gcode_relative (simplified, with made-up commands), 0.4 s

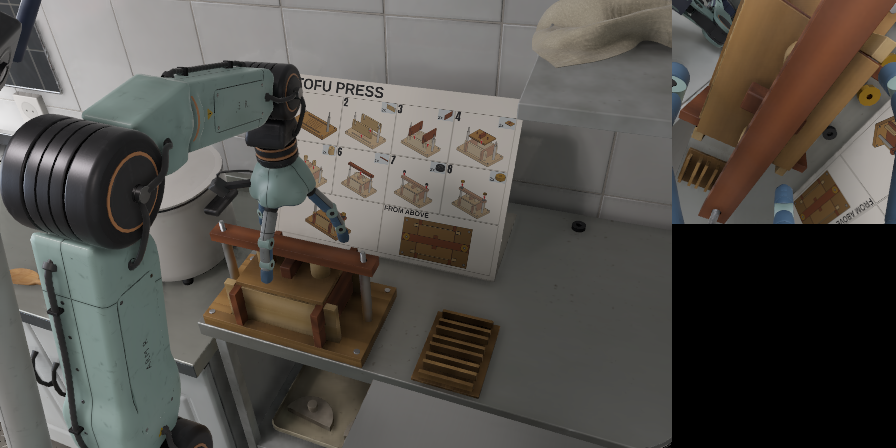R 328 102 141, -3 -3 -100, 96 29 -4, 142, tips 0 -80 147, 70 40 147, -69 40 147. Base. Camera -167 -479 774, 56 54 -63, 64 -76 -9

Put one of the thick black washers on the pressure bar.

G91 G1 X0.0 Y0.0 Z5.0
M100 (thumb) 0.0 -1.3 -0.6
